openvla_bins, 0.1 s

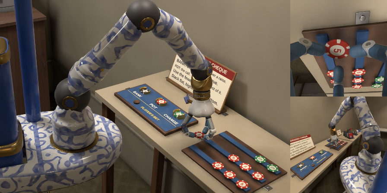R 202 144 1500, 5 94 34, 100 -4 -3, 39, tips 0 -31 133, 22 14 132, -22 13 132. Base. Camera 912, 5 -86 -50

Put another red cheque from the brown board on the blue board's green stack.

123 119 143 128 122 126 67 128 128 128 128 128 128 128 128 128 128 128 128
